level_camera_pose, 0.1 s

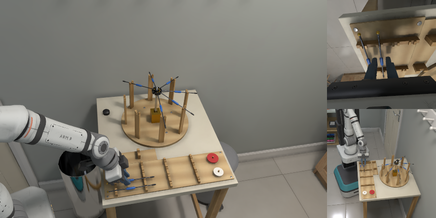R -77 850 532, 39 92 8, -21 0 98, 20. Camera 880, 4 69 73, 100 -6 0
R481712383539592508479500598020

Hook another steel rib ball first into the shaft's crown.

R482715383539592509479500598020
